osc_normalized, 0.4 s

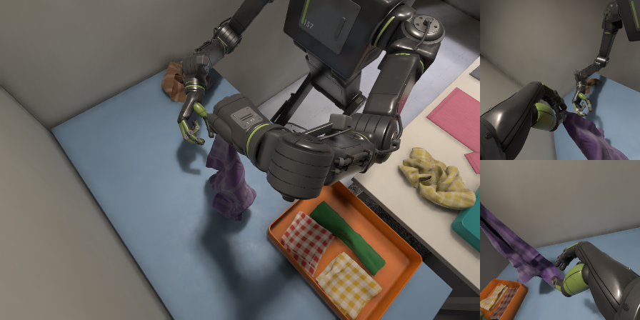R 527 -5 184, 1 91 -42, 100 0 2, 19, tips 16 31 123, 23 64 125, 6 64 124, -10 40 65, -22 39 58. L 552 138 411, -5 -34 -94, 13 93 -35, 0, tips 16 -42 122, 23 -56 124, 6 -54 124, -10 -43 56, -22 -42 51. Base. Camera 745 349 830, -34 -32 -88, -76 65 5

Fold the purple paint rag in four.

[-0.020, 0.165, -0.014, 0.054, 0.011, 0.000, 0.51, -0.006, -0.018, 0.007, 0.006, 0.009, 0.005, 0.000, 0.013, 0.007, 0.000, 0.000, 0.000, 0.000, 0.000, 0.000, 0.000, 0.000, 0.000, 0.000, 0.000, 0.000, 1.00, 0.000, 0.000, 0.000, 0.000, 0.000, 0.000, 0.000, 0.000, 0.000, 0.000, 0.000, 0.000, 0.000, 0.000, 0.000, 0.000, 0.000, 0.000]
